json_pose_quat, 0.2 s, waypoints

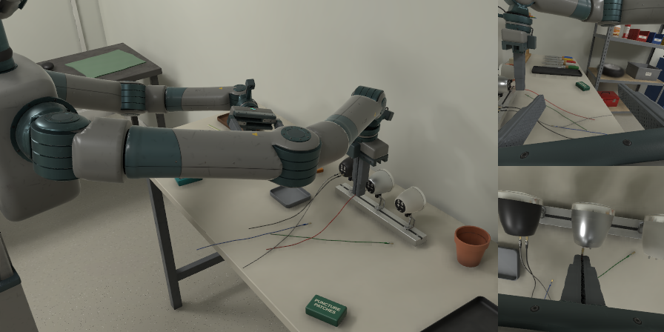R 756 -355 107, 1 8 -100, -11 -99 -8, 2. L 639 -127 200, -34 -93 -15, -91 29 30, 128. Camera -169 -1181 912, 50 71 -50, 79 -61 -7
{"right": {"position": [0.756, -0.355, 0.107], "rotation": [0.040, -0.998, 0.054, -0.002], "gripper": 0.002}, "left": {"position": [0.639, -0.127, 0.200], "rotation": [0.587, 0.524, -0.546, 0.287], "gripper": 0.128}}

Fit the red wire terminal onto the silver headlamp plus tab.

{"right": {"position": [0.772, -0.357, 0.107], "rotation": [0.039, -0.998, 0.059, -0.003], "gripper": 0.000}}
